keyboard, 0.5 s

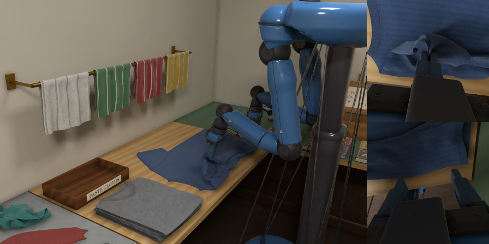R 403 674 1774, 1 100 0, 53 0 85, 80. L 139 666 1452, -21 97 14, 54 0 84, 4. Base. Camera 769, 1 33 94, 100 -2 0

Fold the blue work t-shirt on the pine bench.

L> a37 r11 w16 k5 l8 x4
